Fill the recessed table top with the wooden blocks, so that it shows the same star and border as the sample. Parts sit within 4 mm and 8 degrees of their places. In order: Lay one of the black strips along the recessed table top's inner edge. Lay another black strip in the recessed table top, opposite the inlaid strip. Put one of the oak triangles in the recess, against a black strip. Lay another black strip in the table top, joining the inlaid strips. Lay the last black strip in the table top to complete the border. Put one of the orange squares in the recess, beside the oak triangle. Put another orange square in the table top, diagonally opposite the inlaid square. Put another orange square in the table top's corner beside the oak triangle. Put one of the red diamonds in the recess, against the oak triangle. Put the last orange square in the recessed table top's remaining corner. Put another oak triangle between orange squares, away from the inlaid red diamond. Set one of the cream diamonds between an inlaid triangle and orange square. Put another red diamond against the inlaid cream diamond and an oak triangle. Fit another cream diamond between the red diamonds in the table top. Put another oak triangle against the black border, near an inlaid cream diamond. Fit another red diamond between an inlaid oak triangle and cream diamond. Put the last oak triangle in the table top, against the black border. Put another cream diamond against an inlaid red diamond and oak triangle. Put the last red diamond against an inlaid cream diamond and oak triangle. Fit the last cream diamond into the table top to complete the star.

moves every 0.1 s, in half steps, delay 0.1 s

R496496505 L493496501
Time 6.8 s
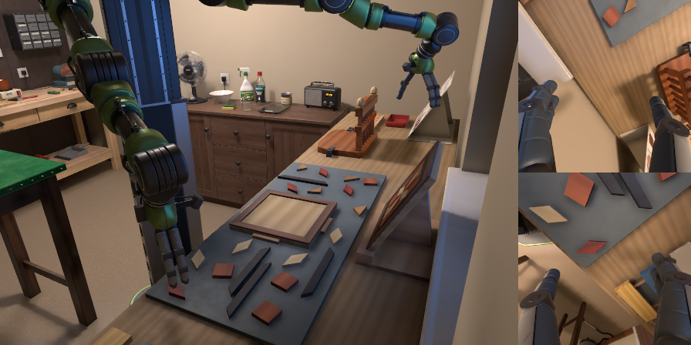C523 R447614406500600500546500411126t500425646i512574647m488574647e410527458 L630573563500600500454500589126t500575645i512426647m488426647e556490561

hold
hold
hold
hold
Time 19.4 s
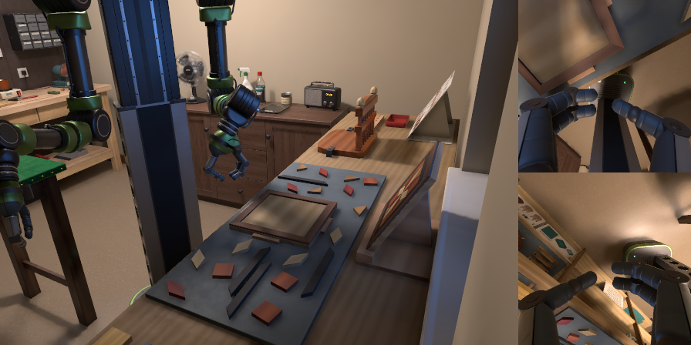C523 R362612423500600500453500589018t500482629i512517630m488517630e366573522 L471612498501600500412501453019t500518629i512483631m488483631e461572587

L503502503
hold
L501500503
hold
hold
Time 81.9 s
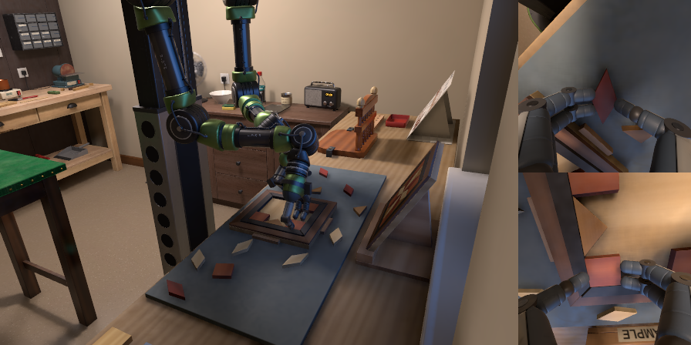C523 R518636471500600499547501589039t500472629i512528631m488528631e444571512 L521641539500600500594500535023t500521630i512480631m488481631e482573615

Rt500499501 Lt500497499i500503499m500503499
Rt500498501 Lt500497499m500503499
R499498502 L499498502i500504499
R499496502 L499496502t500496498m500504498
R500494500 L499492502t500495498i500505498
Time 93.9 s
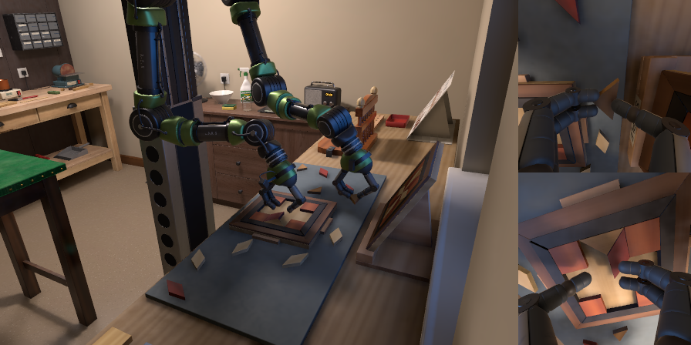C523 R510631480501600501423500563033t500475629i512525630m488525630e414571521 L562629494500600500583500445015t500517629i512485630m488485630e504563577

R520498347497530501500t500502500i500499500m500499500 L368500463500490500500
R519500354498528499500t500500501m500499500 L368500463500490500500
R517502364498526499500 L376504464500490500500t500494496i500504498
R515510384497522501500 L397510471500492500500
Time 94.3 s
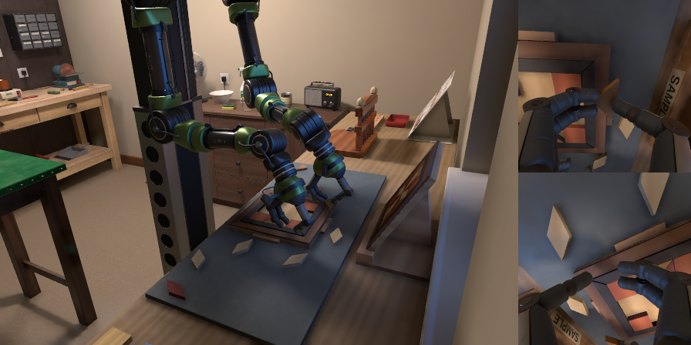C523 R514631454501600501434499575031t500476629i512524630m488524630e428573516 L541629487501600500586499449015t500517629i512485630m488485630e496565577

R513516410497518501500 L418516478500492500500
R509522439497512501500 L443518486
R506520461498508499500 L462518492
R502514479 L477512497
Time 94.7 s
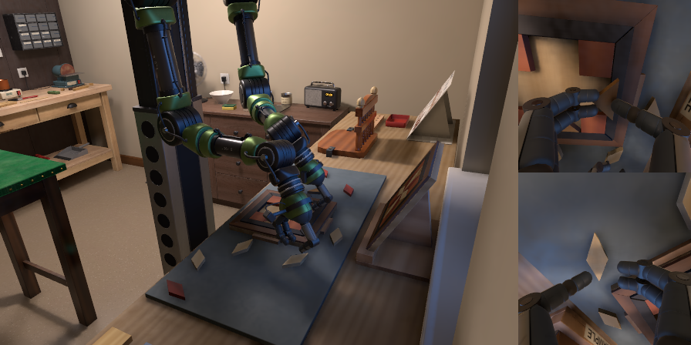C523 R516635439500600501442499581032t500475630i512524630m488524630e438572509 L528632483501600500588499453015t500517628i512485630m488484631e492564575

R501508492 L489508500
hold
R500500500
hold
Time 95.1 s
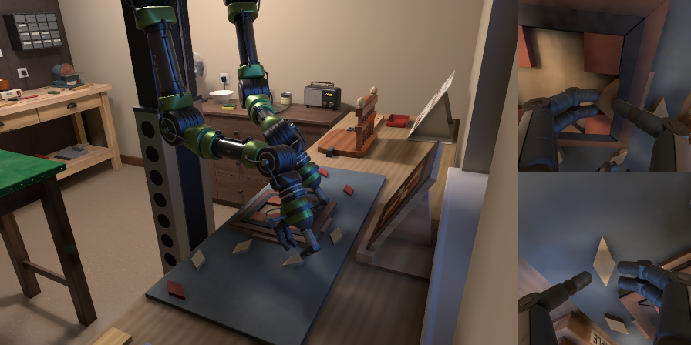C523 R516636437500600501443500582032t500475630i512524630m488524630e440572507 L526634483501600500588499453015t500517628i512485630m488484631e491564575

hold
R497500501497502501500 L498500504499498502500
L498502504
R496504500497504501500
R496508498500504500500
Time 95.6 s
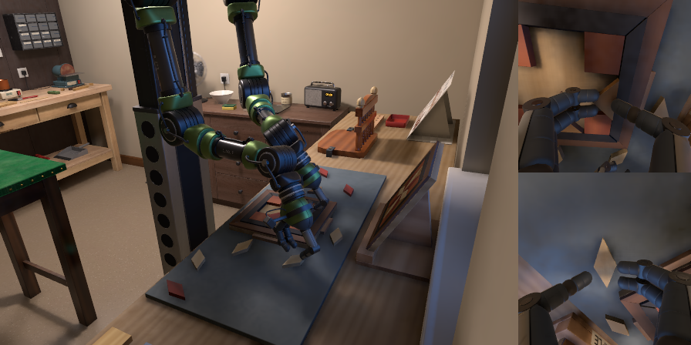C523 R516637437500600500444500583032t500475630i512524630m488524630e440572507 L526634483500600500589500454015t500517628i512485630m488484631e491564575

R496514498 L499504502
R497518501 L499508502
R497518501 L501512503
R499514502 L502510501
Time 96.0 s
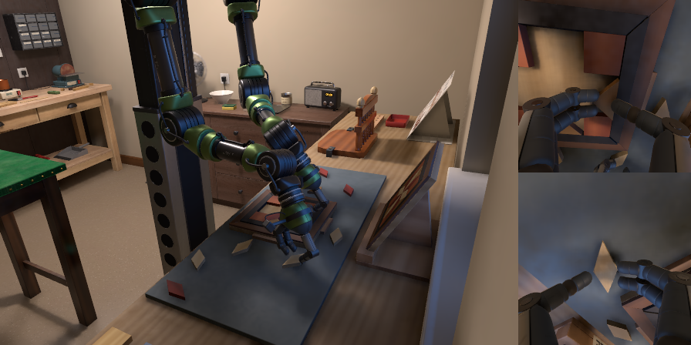C523 R515639437500600500445500584032t500475630i512524630m488524630e440572507 L526635483500600500589500454015t500517628i512485630m488484631e491564574

R499510502 L502506501
Rt500505499i500496500m500496500 Lt500495498i500503499m500503499
Rm500495500 Lt500498500i500501500m500501500
Rt500505499i500496500 Lt500501500i500499500m500499500
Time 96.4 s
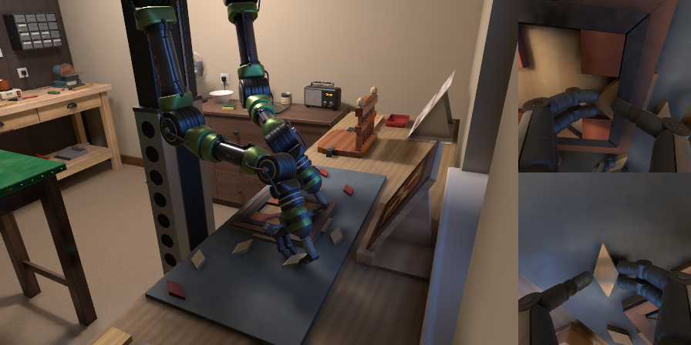C523 R515641436500600500445500584030t500476630i512523630m488523630e440571507 L526636483500600500589500454015t500517628i512485630m488484631e491564574

Rt500505500i500496500m500495500 Lt500503500i500498500m500498500
Rt500501500i500499500m500499500
Rt500502499i500498499m500498499 Lt500502500i500497500m500497500
Rt500502498m500497498
Rt500504498i500497498m500496498 Lt500501501
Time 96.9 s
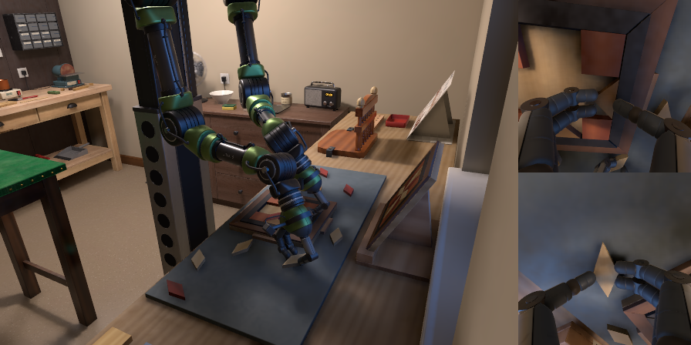C523 R515641436500600500445500584023t500480629i512521631m488520631e440571507 L526637483500600500589500454019t500519629i512483631m488482631e491564574

R499498502t500503499i500497499
R499496502t500503499 L498496504
R499492502t500503499i500497499 L498494504
R499482502 L501482503
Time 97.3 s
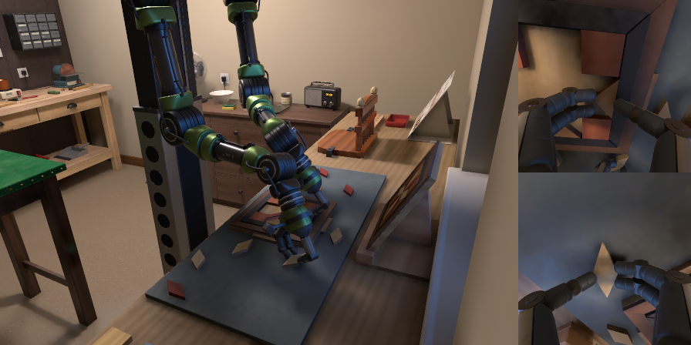C523 R515641437500600500445500584021t500481628i512520630m488520630e440572507 L526636483500600500589500454022t500520629i512481631m488481631e491564574

R498468504t500505498i500496499m500496499 L502472505
R498452504 L509468515500496500500
R499442506 L522474531500492500500t500504500i500496500m500496500
R502448516500504500500t500506498i500495498m500495498 L545484556500484500500t500505500i500495500m500495500
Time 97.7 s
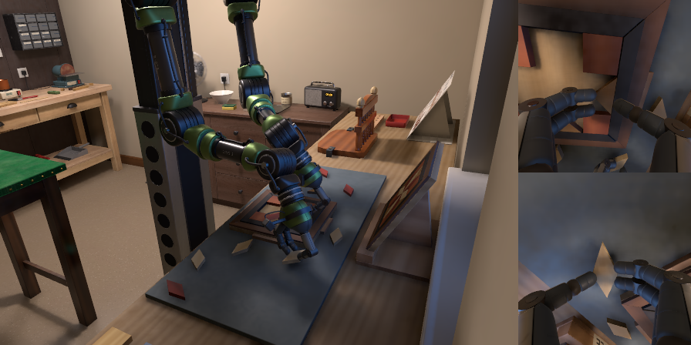C523 R515637436500600500445500584021t500481628i512520631m488520631e440572507 L527633483500600500589500454022t500520630i512481631m488481631e491564575

R504460532500512500500 L571492583500478500500
R507478564500522500500 L588496603500472500500
R513488592500534500500 L598498616500468500500
R517496618500542500500 L602500622500466500500
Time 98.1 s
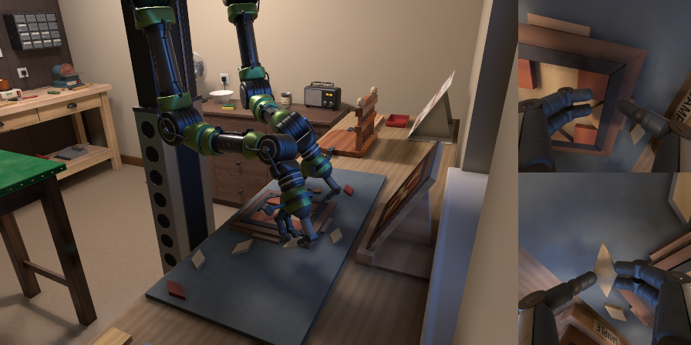C523 R516630441500600500450500587021t500482629i512520631m488519631e438572509 L537631495500600500593500464031t500525630i512477631m488476631e492567583

R518498630500548500500 L601500624500466500500
R518500636500550500500 L597502618501468498500
R519498634500550500500 L591504609503470499500
R516500629500548500500 L576512591503476499500
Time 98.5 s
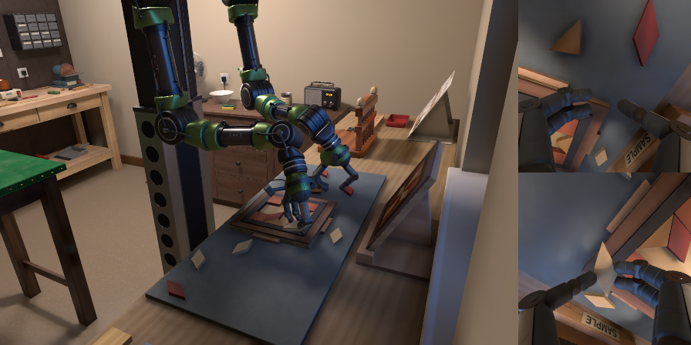C523 R519629458500600500470500595021t500481629i512520631m488519631e435572513 L552631512499600499598500481032t500525630i512476631m488476631e494570593

R516504620500544500500 L562518574501480498500
R513510601500538500500 L541522552501486498500
R510516583502530501500 L527522533
R505518559502520501500 L514516517500496500500
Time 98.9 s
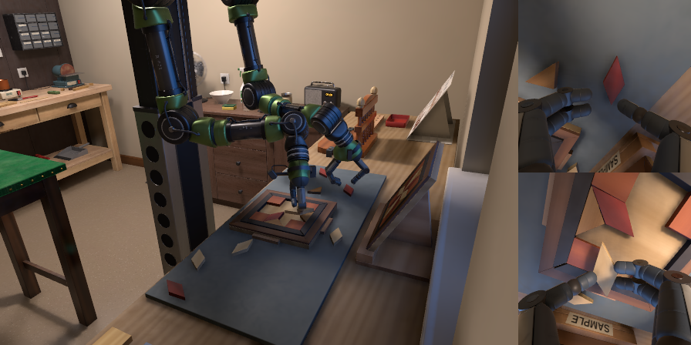C523 R522630481501600498499502600021t500481629i512520631m488519631e436572515 L565634528500600500600500495032t500525630i512476631m488476631e495570597

R504518537502514501500 L505510509
R502514520 L500504504500498500500
R500508511
L499500502
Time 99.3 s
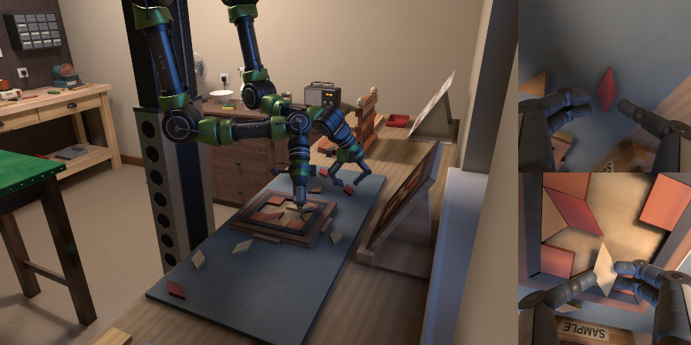C523 R523633489500600499509501600021t500481629i512520631m488519631e439572515 L567636530499600500600501497032t500525630i512476631m488476631e495570597

hold
hold
Rt500506496
hold
hold
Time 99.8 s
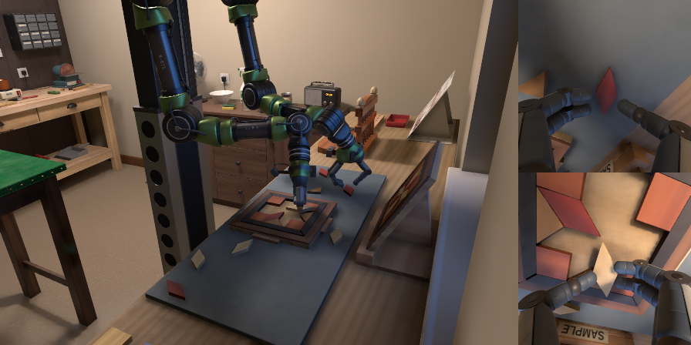C523 R523634490500600499509501600021t500481629i512520631m488519631e439572515 L567636530500600500600500498032t500525630i512476631m488476631e495570597

hold
hold
R498500499 L496498498
hold
hold
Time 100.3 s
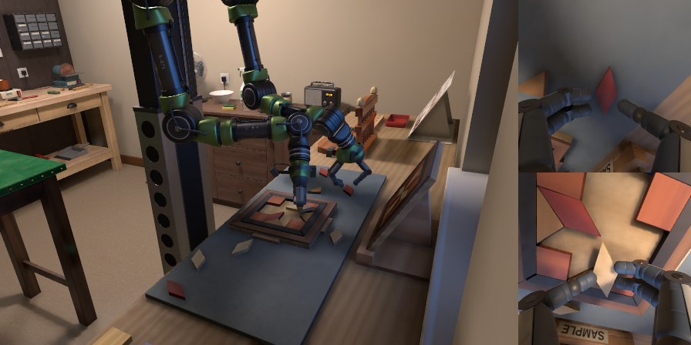C523 R523634490500600499509501600021t500481628i512520631m488520631e439572515 L567636530500600500600500498032t500525630i512476631m488476631e495570597

hold
hold
R496500500501498498500 L501506503501502498500
R496502500 L503512503
R496506500 L503518503
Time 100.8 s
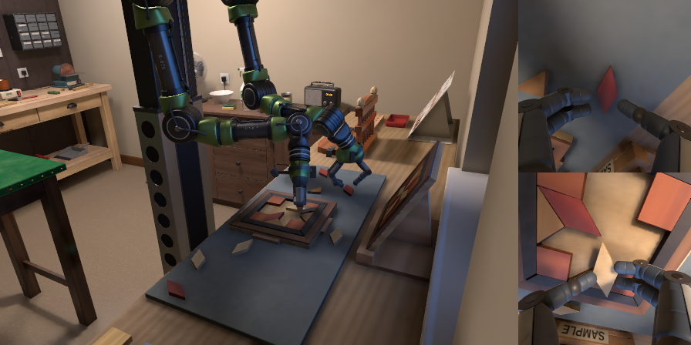C523 R523634489500600499509501600021t500481628i512520631m488520631e439572515 L567637530500600500600500497032t500525630i512476631m488476631e495570597

R497510501500498500500 L501518503500502500500
R500512500 L501518503
R502510501 L499514502
R502506501 L499510502
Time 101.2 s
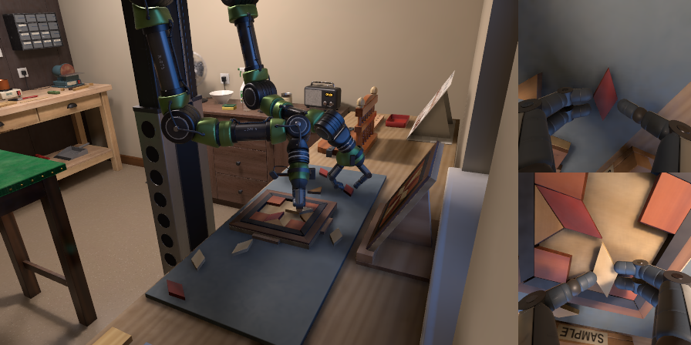C523 R523635489500600500508500600021t500481628i512520631m488520631e438572515 L568640530500600500600500496032t500525630i512476631m488476631e496570596

Rt500505498i500496499m500496499 Lt500496500i500504500m500505500
Rt500502499i500499499m500499499 L497502501t500495500i500505500
R497500501t500499500i500501500m500501500 Lt500495500i500505500m500505500
Rt500497500i500502500m500502500 Lt500495500i500505500m500505500
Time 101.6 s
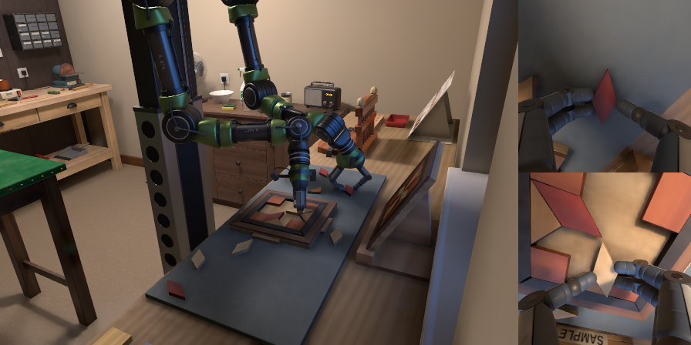C523 R523636489500600500508500600021t500481629i512520631m488520631e438572515 L568641530500600500600500496026t500522630i512479631m488479631e496570596

Ri500503500m500503500 Lt500500499i500500499m500505500
Rt500497500i500502500 Lt500498499i500502499m500502499
Rt500498501 Lt500496498i500504498m500503498
Lt500493497i500505498m500504497
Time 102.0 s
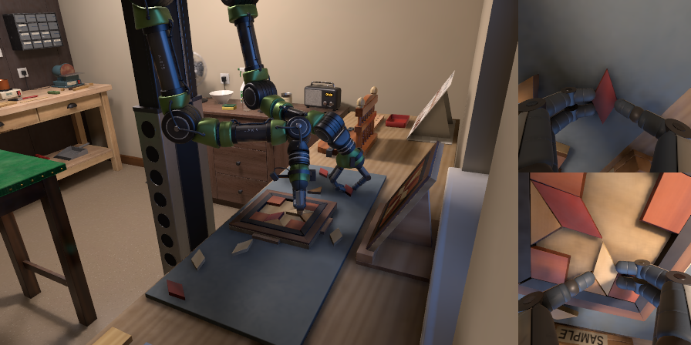C523 R523636489500600500508500600026t500479629i512522631m488522631e438572515 L568641530500600500600500496023t500521629i512480631m488482632e496570596

Rt500498501 L499500502t500495498i500504499m500503498
L499500502t500497499i500503499
L499498502t500497499
R500496500 L499496502i500504498
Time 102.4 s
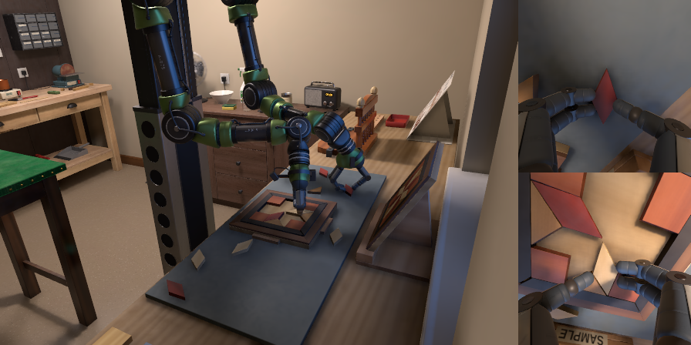C523 R523636489500600500508500600028t500478629i512522631m488523631e438572515 L568641530500600500600500496021t500519628i512480631m488482631e496570596

R500494500 L499492502t500495498i500505498m500504498
R499482502 L499482502
R496472500 L497468501t500494497i500505498m500504498
R485468494500506500500 L497452501
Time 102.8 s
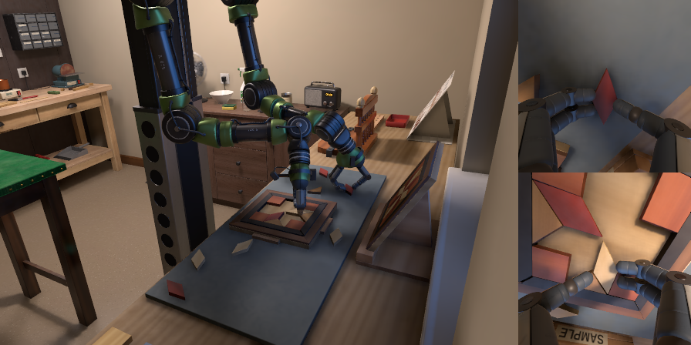C523 R523635489500600500508500600029t500477629i512522631m488523631e438572515 L568640530500600500600500496021t500519629i512480631m488482631e496570596

R470474483500516500500t500498500i500501500m500501500 L496444498
R442484462500532500500 L489450491500496500500
R416492442500548500500t500499500 L475462478500490500500
R394498426500560500500i500501500 L452478455500480500500
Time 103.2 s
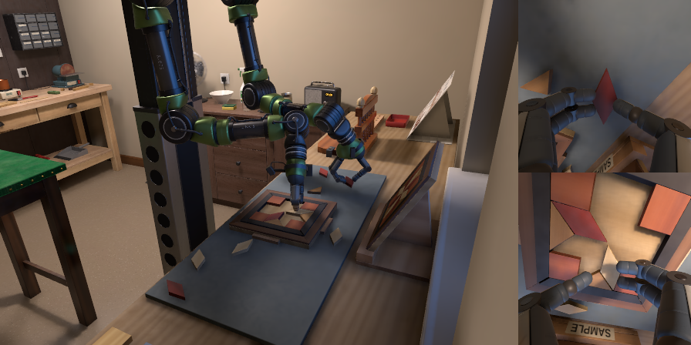C523 R520631487500600500513500599030t500476629i512523631m488523631e436572515 L568633530500600500600500496021t500519629i512480631m488482631e495570597

R382500419500568500500 L430488431500470500500
R377500417500572500500 L411496414501464498500
R375500416500572500500 L399498405500458500500
R375500416500572500500 L397498401500456500500
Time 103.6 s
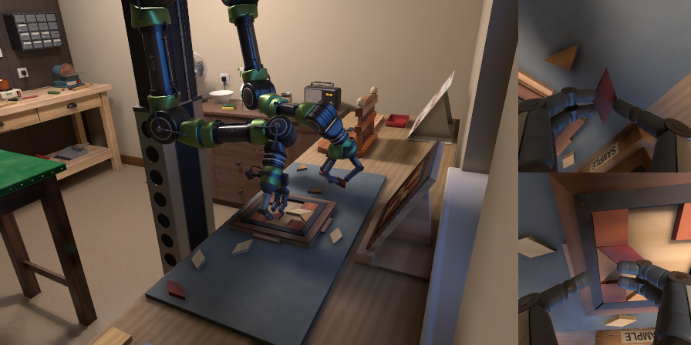C523 R501631474501600500550499586031t500475629i512524631m488524631e427573517 L558630520500600500599500511021t500519629i512480631m488482631e495569592

R373500415499572502500 L395498400500456500500
R373500415499572502500 L395498400500456500500
R375500416499572502500 L395498400500456500500
R380500420499568502500 L399500405500458500500
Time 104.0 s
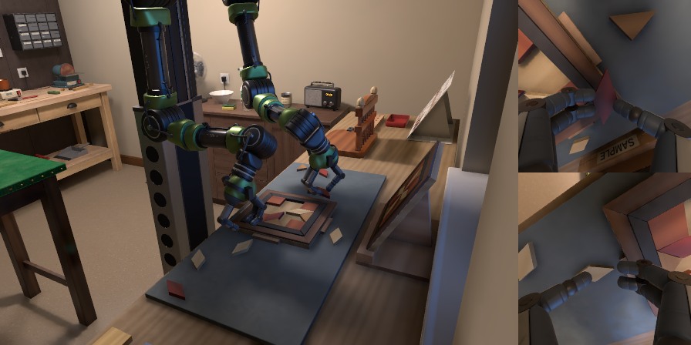C523 R483631461502600501578498563032t500475629i512524631m488524631e424572520 L542630505501600500594499533021t500519629i512480631m488482631e495565578

R388504426499564502500 L407502412499460502500
R406512436499554502500 L420508427499466502500
R426518449499544502500 L438512443499474502500
R449522467499530502500 L456516461499482502500
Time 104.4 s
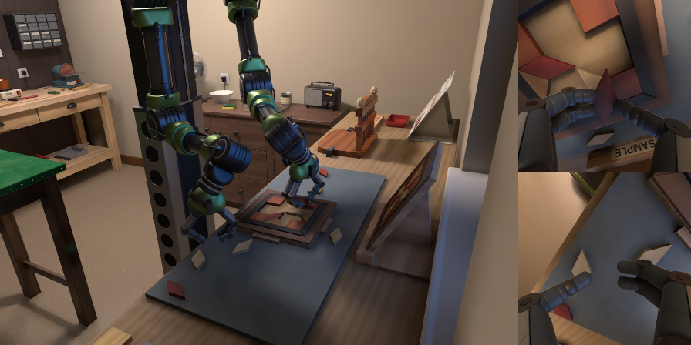C523 R463632448502600501596498529032t500475629i512524631m488524631e426572520 L526630489501600500584499554021t500519629i512480631m488482631e493556561

R467522479499520502500 L473516477500488500500
R482516490 L485512489
R491510496499506502500 L493506497
L496502500499498502500
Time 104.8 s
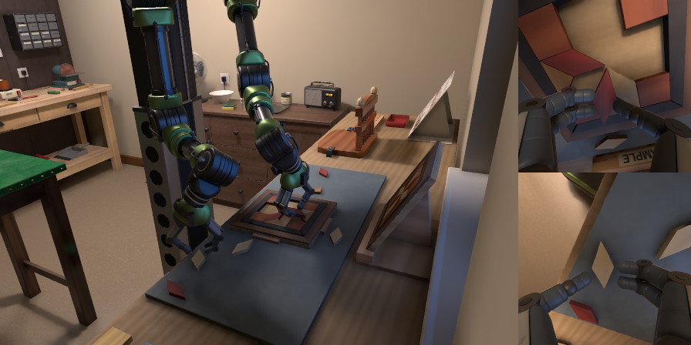C523 R455636441501600501599499511032t500475629i512524631m488524631e428573518 L519633482501600500577499563021t500519629i512480631m488482631e492550552

hold
hold
hold
hold
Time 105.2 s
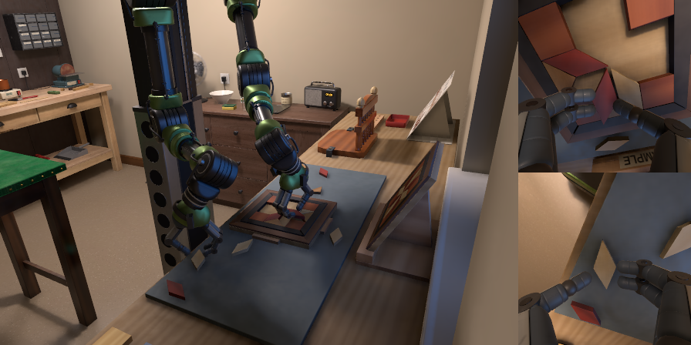C523 R454637441501600500600499510032t500475629i512524631m488524631e428573517 L518634482500600500577500564021t500519629i512480631m488482631e492549551

hold
L500498504
R500498504
hold
L500498504
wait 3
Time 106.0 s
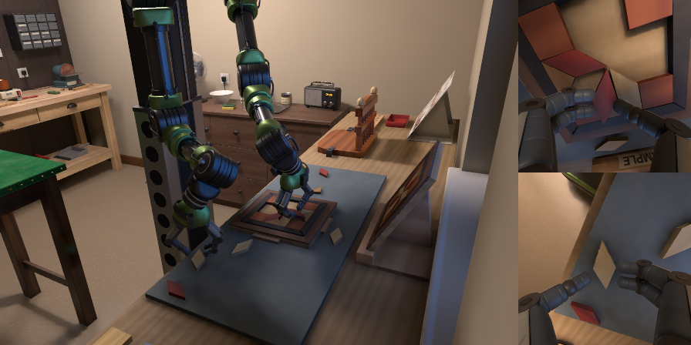C523 R454637441501600500599499510032t500475629i512524631m488524631e428573517 L518634482500600500577500564021t500519629i512480631m488482631e492549551

R499504502497502501500 L500498500500506500500
R499510502 L502498501500510500500
L502500501
R499506502499502502500 L501502503
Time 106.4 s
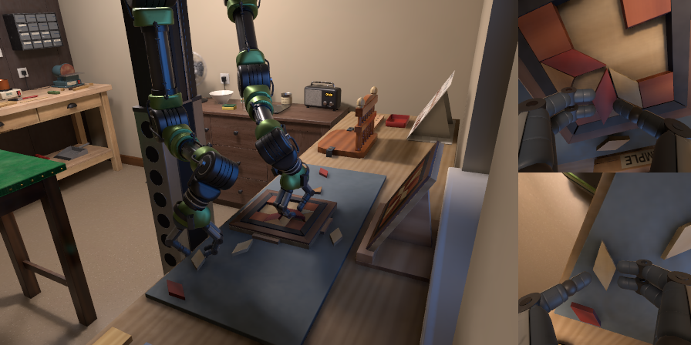C523 R454638441500600500600500509032t500475629i512524631m488524631e428573517 L519634482500600500579500561021t500519629i512480631m488482631e492549552

R499506502500502500500 L499506502
R499510502500502500500 L499510502
R499512502 L499510502
R499512502 L501510503
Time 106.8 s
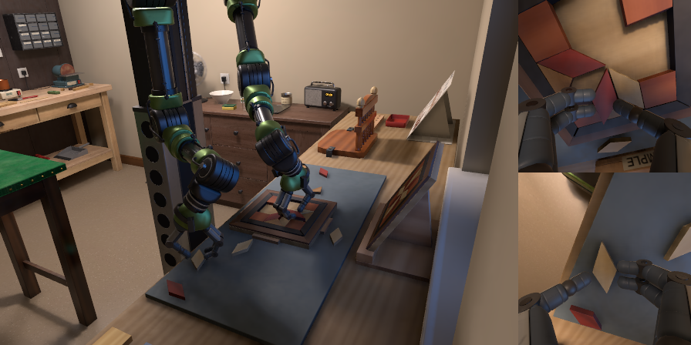C523 R454639441500600500600500508032t500475629i512524631m488524631e428573517 L519635482500600500580500561021t500519629i512480631m488482631e492549551

R499508502 L501506503
R499504502t500504500i500495500m500495500 L501504503t500495497i500504498m500503499
R499502502t500505500 Lt500498499i500501500m500501500
Rt500505500i500495500m500495500 Lt500501500i500499500m500499500
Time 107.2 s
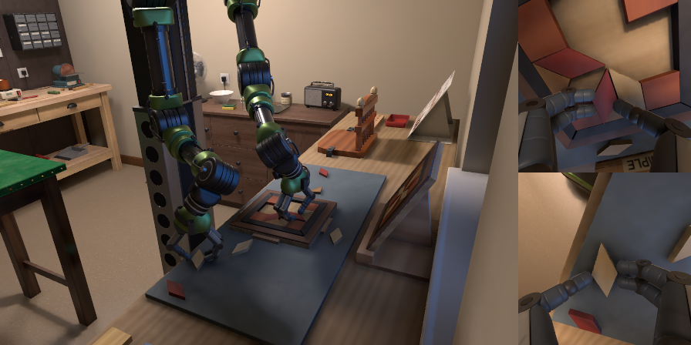C523 R454641441500600500600500508028t500477629i512522631m488522631e429573517 L519637482500600500580500561021t500519628i512480631m488482631e492548550

Rt500505500i500495500m500494500 Lt500503500i500498500m500498500
Rt500501499i500498499m500498499 Li500497500m500497500
Rt500503498i500497498m500497498 Li500498500
Rt500506497i500495497m500495497
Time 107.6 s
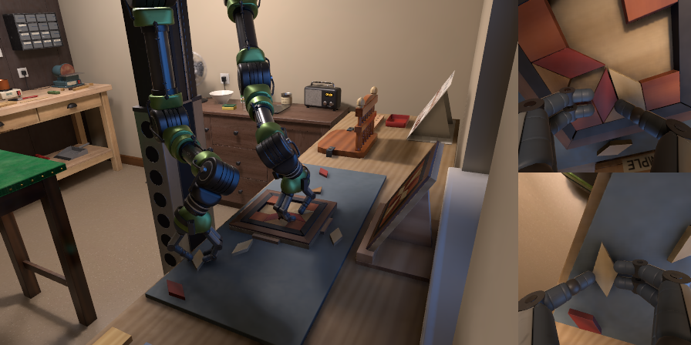C523 R454641441500600499600500508023t500479630i512520632m488519632e429573517 L519637482500600500580500561025t500521628i512478631m488480631e492548550

Rt500506497 Lt500501501
Rt500503498i500497498m500497498
R498498504t500503499i500496498
Rm500496498 Lt500501500
